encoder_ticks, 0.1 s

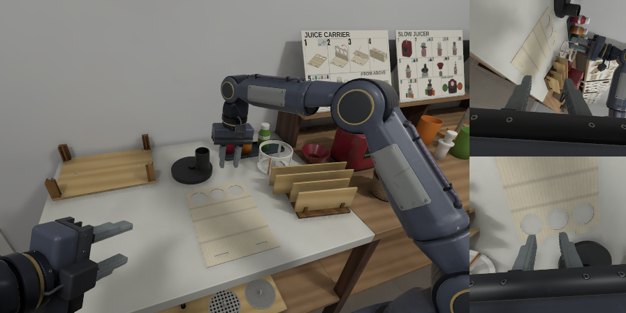R joints -17 56 -9 49 -6 81 31, 620 -93 121, -4 10 -99, 31 95 9, 32. L joints 55 0 23 115 48 67 157, 399 247 218, 44 -75 -50, 33 -38 86, 46. Torso joints 479. Base. Camera 91 246 569, 69 -46 -56, -53 -84 5
1858,2681,1948,2602,1978,2968,2401,32,2677,2050,2311,3360,2594,2811,3839,46,479,0,0,2048

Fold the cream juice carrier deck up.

1840,2702,1931,2642,1935,2907,2377,32,2678,2049,2310,3361,2593,2811,3837,46,479,0,0,2048
